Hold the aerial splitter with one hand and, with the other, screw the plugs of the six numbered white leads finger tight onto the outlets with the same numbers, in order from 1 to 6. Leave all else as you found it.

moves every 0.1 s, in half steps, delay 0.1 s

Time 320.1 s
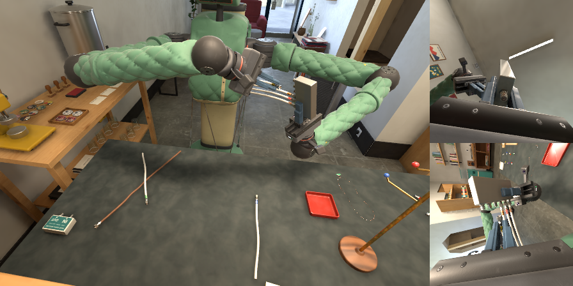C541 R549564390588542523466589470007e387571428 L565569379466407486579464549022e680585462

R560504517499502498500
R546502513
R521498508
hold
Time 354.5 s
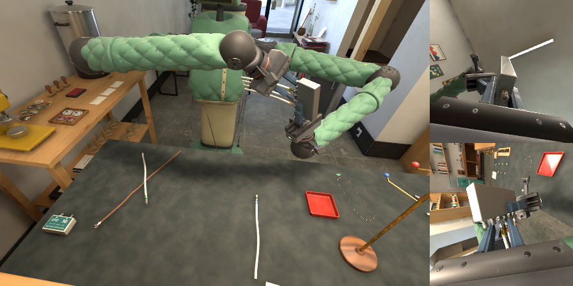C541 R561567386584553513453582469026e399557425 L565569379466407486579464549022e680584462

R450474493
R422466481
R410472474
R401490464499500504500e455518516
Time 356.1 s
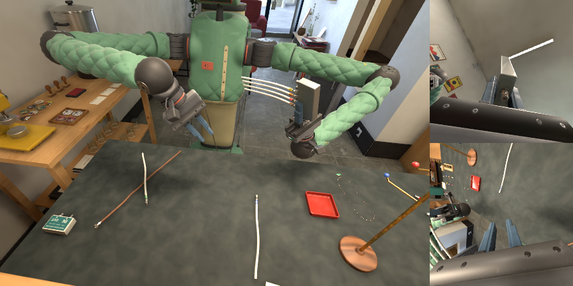C541 R496598366556583497422552464022e363557445 L565569379466407486579464549022e680584462

R407574479491506526500
R405576478489506526500
R407576477490504528500e487504511
R407572479490504528500e492502507
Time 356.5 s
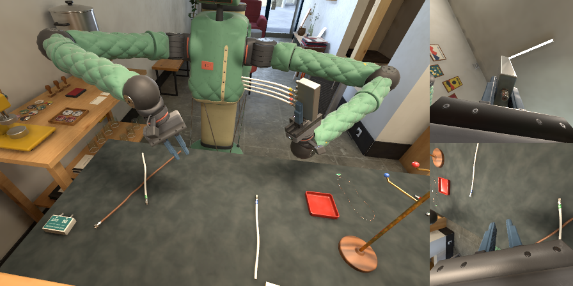C541 R477614362540591489413534464022e357558449 L565569379466407486579464549022e680584462

R410570480490506528500e493506504
R408572481489506526500e493510504
R410570480491506526500
R424558484492504521500
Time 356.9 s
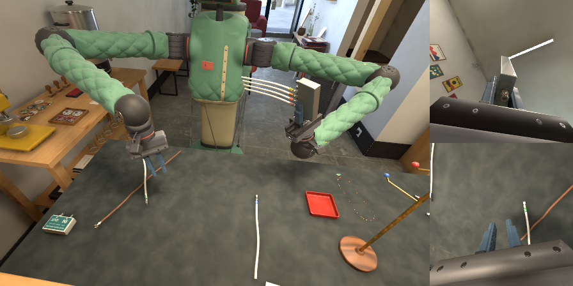C541 R458629357521596482407514466022e354558453 L565569379466407486579464549022e680584462

R443542487493502517500
R467524494495502510500
hold
hold
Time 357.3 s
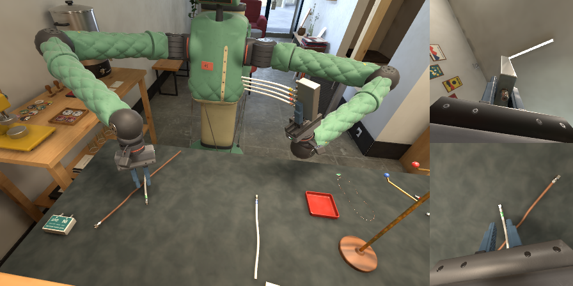C541 R446639354509597477405501468022e352559454 L565569379466407486579464549022e680585462

hold
hold
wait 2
R498498501
hold
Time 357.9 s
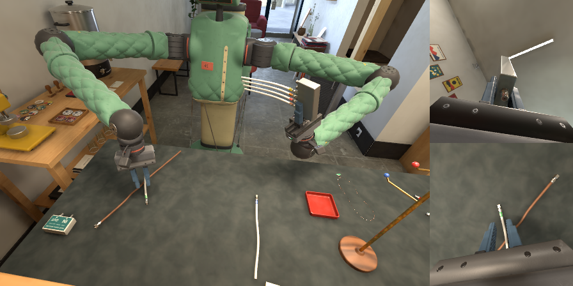C541 R446639354508597477405500468022e352559454 L565569379466407486579464549022e680585462

hold
hold
R502510493503500501500
R504524486505500503500
R508538479507500502500
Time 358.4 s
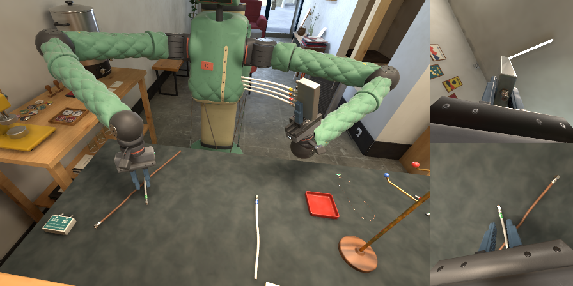C541 R446641353508597478405500468022e353559453 L565569380466407486579464549022e680585462

R509540476507500502500
R507534481e533522466
R503528491503500501500e526516475
R499516498
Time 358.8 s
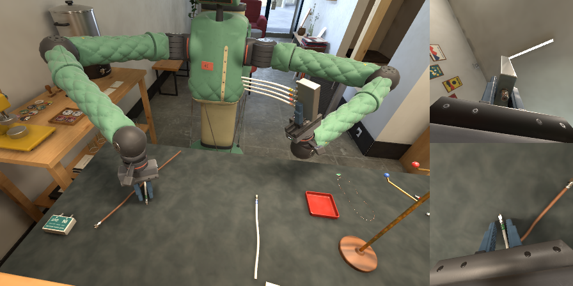C541 R448649348506598482405500468022e358563447 L565569379466407486579464549022e680585462

R500510500
R498504501
hold
hold
hold
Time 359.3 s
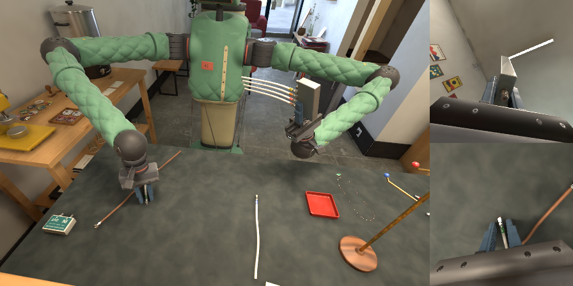C541 R448652348506598482405500468022e359564446 L565569379466407486579464549022e680585462

hold
R499498503500500500478
hold
hold
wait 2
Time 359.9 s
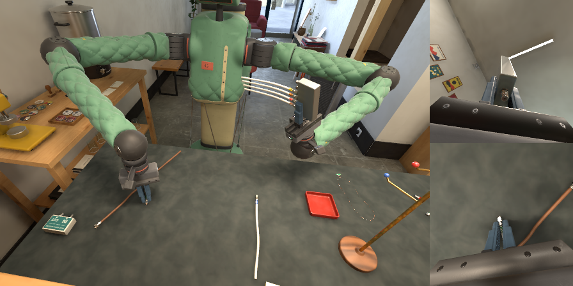C541 R448652348506598483405500468007e359564446 L565569379466407486579464549022e680585462

hold
R499480503
R499460503
R500436500
R501424502
R506418506501500497500
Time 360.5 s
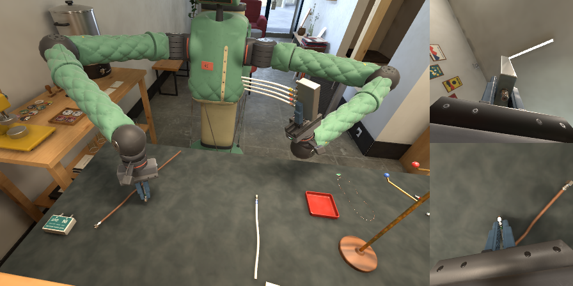C541 R448645348506598482405500468007e359561447 L565569379466407486579464549022e680585462

R516422510502498493500e508476499
R537424518505498488500
R558426526509496481500
R576428535511494475500
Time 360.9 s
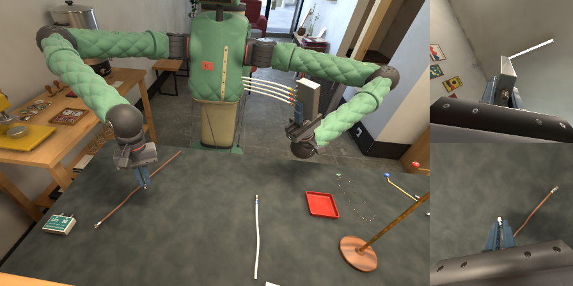C541 R452629349511598484406505467007e359555449 L565569379466407486579464549022e680585462

R584430539512494473500
R590428541514494470500
R590428539514494470500e522510478
R590426541514494470500e524510478
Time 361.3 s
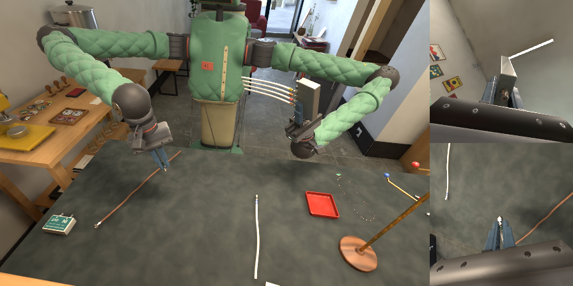C541 R468615356528596493410524465007e360555448 L565569379466407486579464549022e680585462

R589426541514494470500e524512478
R589428541513494469500e526520475
R586428540511494469500
R588428539512494471500
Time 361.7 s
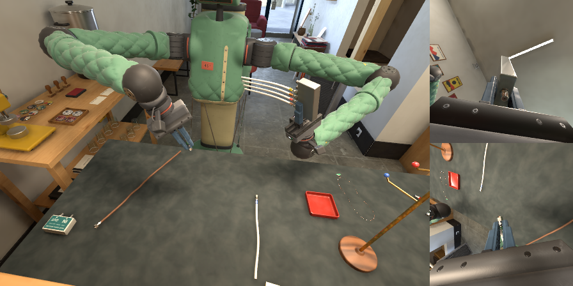C541 R487600364547588503418545464007e364555445 L565569379466407486579464549022e680584462

R588426539514494470500
R586426540514494470500
R584426540514494470500
R584424540512494471500e542522468
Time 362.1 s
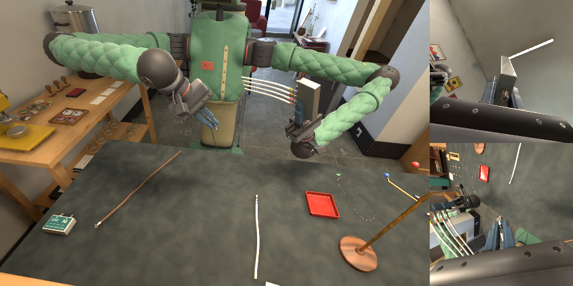C541 R506586372564576513431564466007e369558440 L565569379466407486579464549022e680584462

R586426540512494471500e544526467
R586424540513494469500e546528467
R584428539514494470500
R583432537512496473500
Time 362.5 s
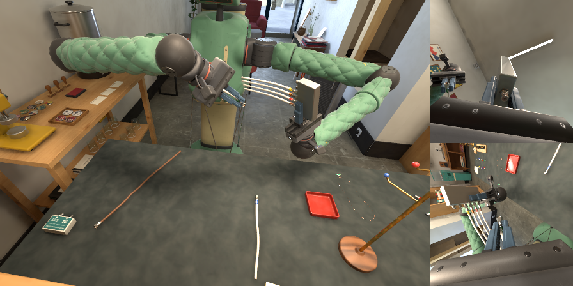C541 R524571379577560522447579470007e376561435 L565569379466407486579464549022e680584462

R585440538509496476500
R580460533507498481500
R576478528505498488500
R577494524
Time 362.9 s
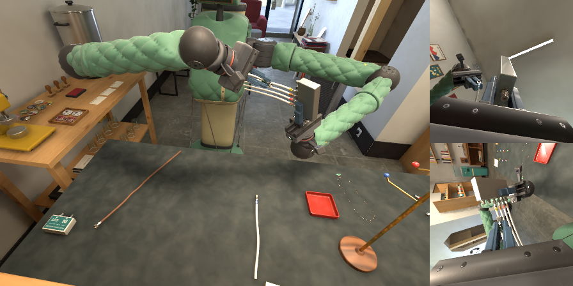C541 R541560386585545528461589474007e386564429 L565569379466407486579464549022e680584462

R572504521
R560506519
R545504515
R524500509
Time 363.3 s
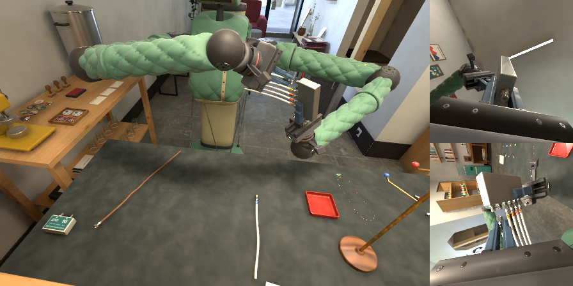C541 R556560390586543529463590475007e396564425 L566569379466407486579464549022e680584462

hold
hold
R497496503
hold
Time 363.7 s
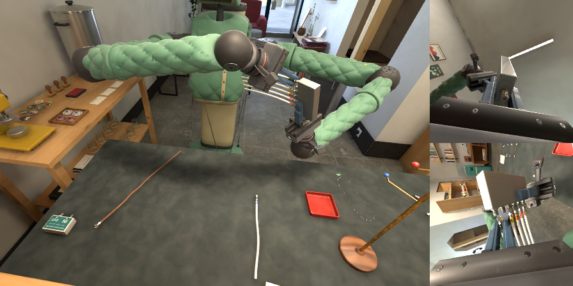C541 R559561391586543529463590475007e398564424 L565569379466407486579464549022e680584462

hold
hold
hold
hold
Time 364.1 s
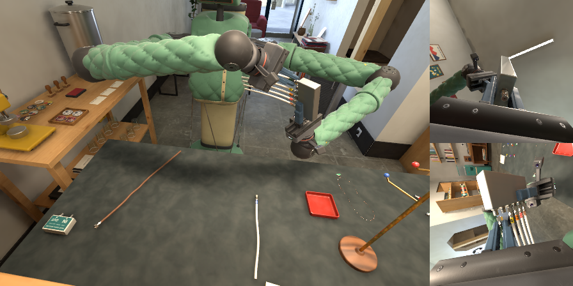C541 R560561391586543529463590475007e399564424 L566569379466407486579464549022e680584462

hold
hold
hold
hold
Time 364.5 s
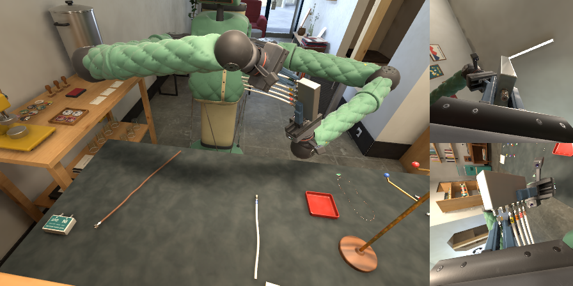C541 R560561391586543529463590475007e399564424 L565569379466407486579464549022e680584462

hold
hold
hold
R493500498497502499500
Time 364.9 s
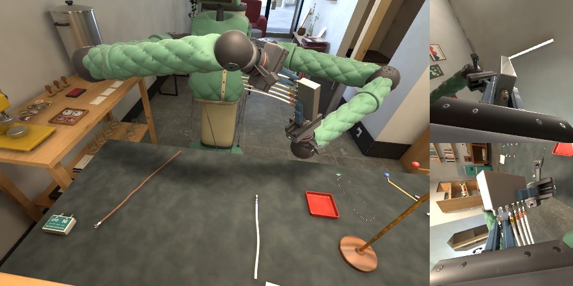C541 R560561391586543529463590475007e399564424 L565569379466407486579464549022e680584462

R490502495497506499500
R487504492497508499500
R489504493497506499500
R492502496497504499500
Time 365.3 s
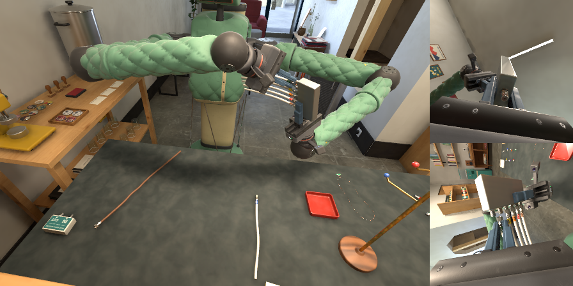C541 R558562389587543525463590475007e396564424 L565569379466407486579464549022e680584462

hold
hold
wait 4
R497498505
hold
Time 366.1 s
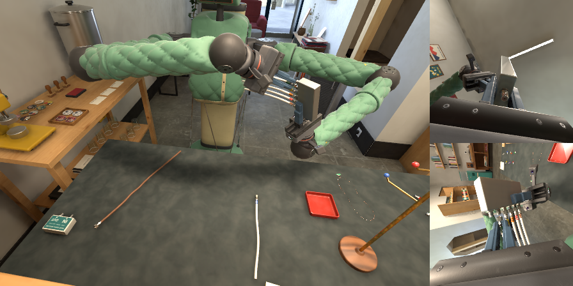C541 R557562389587542523463590475007e395564425 L565569379466407486579464549022e680584462

R497496503
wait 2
R499498503
hold
R500498500
R501496497
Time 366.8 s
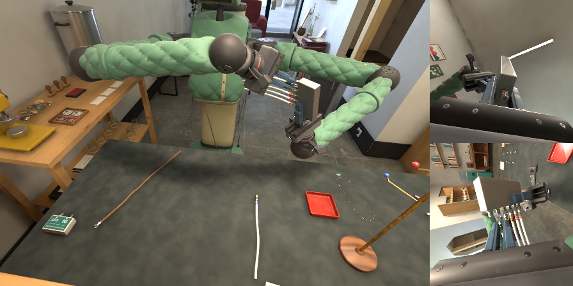C541 R557562389587542523463590475007e395564425 L565569379466407486579464549022e680584462

R503496497
R503496497
hold
R498496501
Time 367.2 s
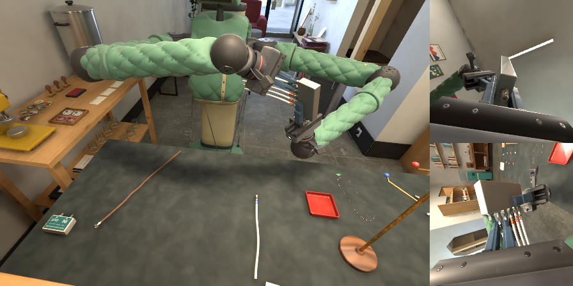C541 R558562387587542523463590475007e396564424 L565569379466407486579464549022e680584462

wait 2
R498496501
R499496498501500497500
R499496498508500485500
R500496500516500472500
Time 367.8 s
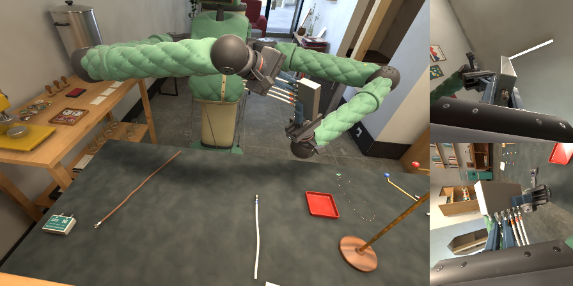C541 R558562387588541524464590476007e397565424 L566569379466407485579464549022e680584462

R498496501521500466500
R498494501519500469500
R499494503512500479500
R499494504505500490500
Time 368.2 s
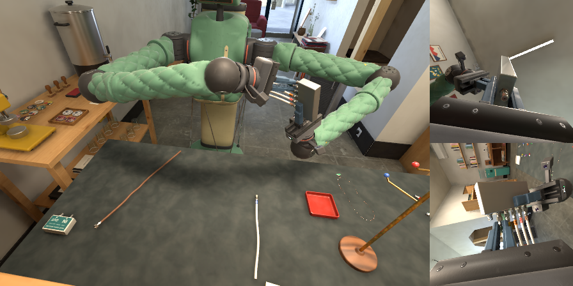C541 R558562387594518529485598488007e396583423 L565570379466407485579463549022e680584462

R498494507
R495496510
hold
hold
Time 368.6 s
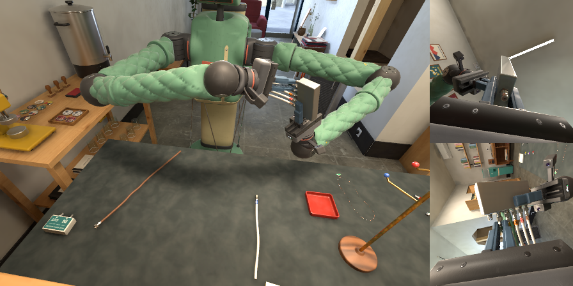C541 R558562388594516529487598489007e396587423 L565569380465407486579463549022e680584462

hold
hold
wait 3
R497496505500500500540
R497496505500500500540
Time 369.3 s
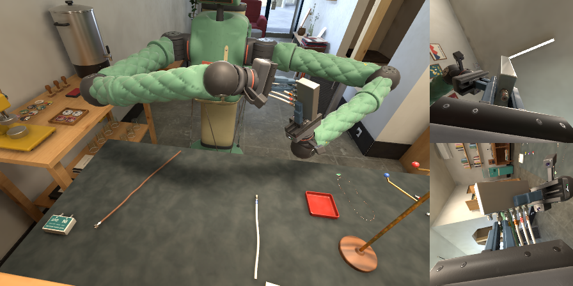C541 R558562388595516529487598489007e396587423 L565569380465407486579463549022e680584462

R497496505502500499540
R497498503502500499540
R499496503500500500540
R499496503500500500540
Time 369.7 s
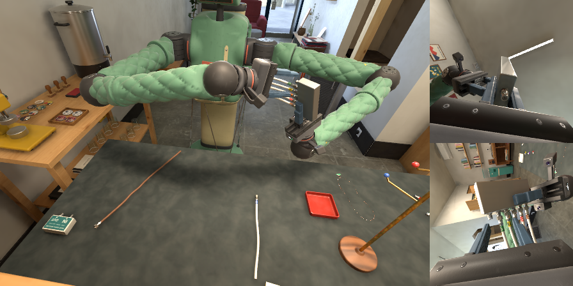C541 R558562388595516529487599489049e396587423 L565569379466407486579464549022e680584462

hold
hold
hold
R497496503
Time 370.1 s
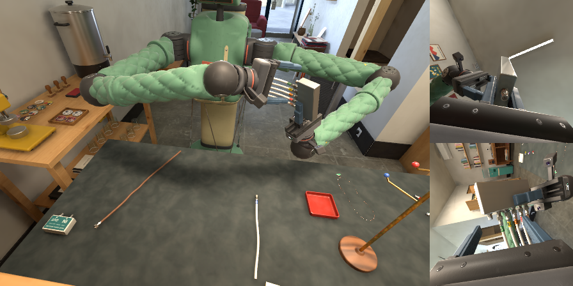C541 R558562388595516529487599489087e396587423 L565569379466407486579464549022e680584462

hold
hold
hold
hold
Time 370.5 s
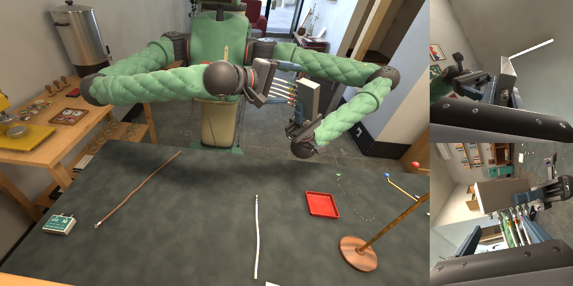C541 R558562388595516529487599489087e396587423 L565569379466407486579464549022e680584462

hold
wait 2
R494514502500490500500
R489532499503478501500
R486544496503472501500
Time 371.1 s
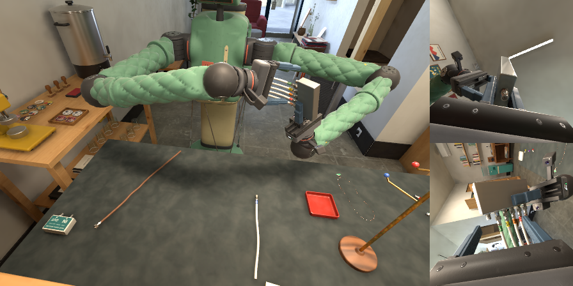C541 R557564388593516533487599489087e396588423 L565569380466407486579464549022e680584462

R489536499503476501500
R513528515501484502500e537524490
R540514533e540506487
R553508542e542502487
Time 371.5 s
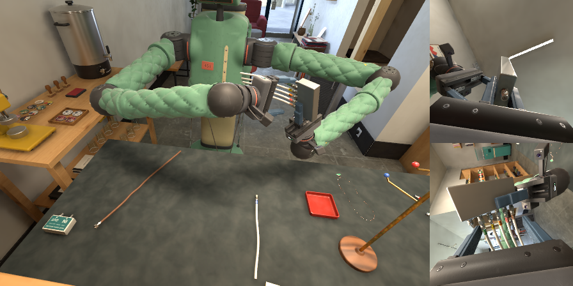C541 R558572389587516546488599489087e402596421 L565569379466407486579464549022e680584462

R553508540
R530510522
R504514505
R474504485
